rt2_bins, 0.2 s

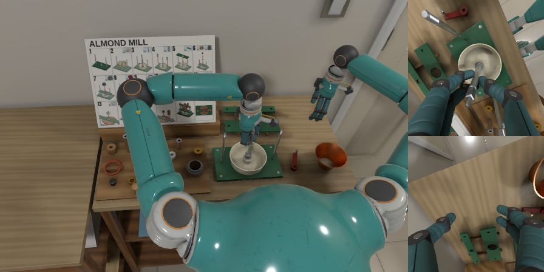R 562 -293 100, 3 11 -99, -96 27 0, 74, tips 0 -46 145, 12 45 147, -12 45 146. L 408 -14 136, 6 -13 -99, -84 53 -12, 0, tips 0 11 145, 12 -10 148, -12 -1 144. Base. Camera -191 207 890, 63 -8 -77, -9 -100 2

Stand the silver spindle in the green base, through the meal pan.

0 128 128 128 128 128 128 104 128 128 128 128 128 128 128 128 128 128 128 128 128 128 128 244 128 130 128 128 125 128 128 126 128 128 128 128
